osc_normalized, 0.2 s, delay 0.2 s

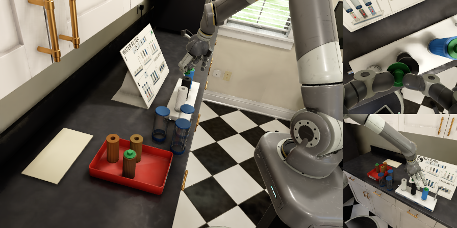R 326 -575 1110, 19 -16 -97, -66 -75 0, 10, tips 0 -20 158, 30 94 177, 0 14 160, -30 95 176. Camera 518 470 1640, -12 -79 -60, -99 4 14

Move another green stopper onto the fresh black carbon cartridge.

[-0.007, -0.009, -0.025, 0.000, 0.000, 0.000, 1.00, 0.000, 0.000, 0.000, 0.000, 0.000, 0.000, 0.000, 0.000, 0.000, 0.000, 0.000, 0.000]
